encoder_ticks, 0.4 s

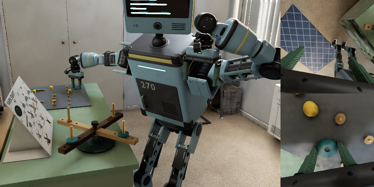R joints 132 126 -105 54 -100 84 -83, -29 -838 21, 0 -1 -100, 21 -98 1, 50. L joints 165 71 -101 119 -55 114 -126, 320 351 368, 0 -1 -100, 0 -100 1, 110. Torso joints 442. Base. Camera 1241 805 643, -74 -59 -31, -63 78 1
3550,3477,859,2657,911,3006,1109,50,3930,2857,894,3399,1427,3350,613,110,442,0,0,2048

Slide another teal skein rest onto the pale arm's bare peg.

3551,3480,877,2664,899,3021,1111,34,3930,2857,894,3399,1427,3350,613,110,442,0,0,2048
